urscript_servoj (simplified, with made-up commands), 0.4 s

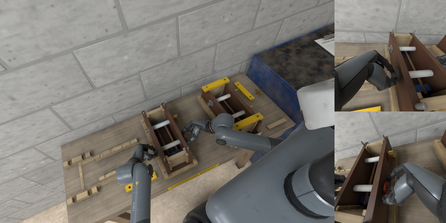R joints -9 28 -36 113 19 -42 79, 451 -51 84, -1 79 -61, 90 -26 -35, 28, tips 16 13 123, 26 71 125, 6 45 64, -14 43 57. L joints -7 33 -25 111 41 -44 40, 477 126 85, -10 -64 -76, -99 -1 13, 6, tips 17 -29 123, 24 -58 124, 6 -45 63, -14 -43 57. Torso joints 825. Base. Camera 99 185 931, 52 -23 -82, -53 -84 -10
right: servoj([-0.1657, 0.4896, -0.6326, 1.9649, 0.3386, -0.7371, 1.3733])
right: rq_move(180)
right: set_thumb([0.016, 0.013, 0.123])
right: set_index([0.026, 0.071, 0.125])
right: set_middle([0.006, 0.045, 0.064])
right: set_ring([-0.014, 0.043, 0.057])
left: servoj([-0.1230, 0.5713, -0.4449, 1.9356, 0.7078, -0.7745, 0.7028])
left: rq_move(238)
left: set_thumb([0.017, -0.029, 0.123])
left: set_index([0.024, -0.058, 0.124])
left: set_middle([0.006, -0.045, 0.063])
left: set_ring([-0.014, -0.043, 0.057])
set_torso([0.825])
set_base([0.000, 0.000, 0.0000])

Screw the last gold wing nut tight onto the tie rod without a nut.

right: servoj([-0.1948, 0.5941, -0.5764, 2.0684, 0.4268, -0.7654, 1.3554])
right: rq_move(90)
right: set_thumb([0.017, -0.009, 0.124])
right: set_index([0.028, 0.097, 0.125])
right: set_middle([0.006, 0.043, 0.074])
right: set_ring([-0.013, 0.041, 0.066])
left: servoj([-0.1219, 0.5685, -0.4465, 1.9323, 0.7041, -0.7736, 0.7035])
left: rq_move(255)
left: set_thumb([0.021, -0.045, 0.119])
left: set_index([0.024, -0.044, 0.119])
left: set_ring([-0.013, -0.043, 0.057])
set_base([0.000, 0.000, 0.0006])
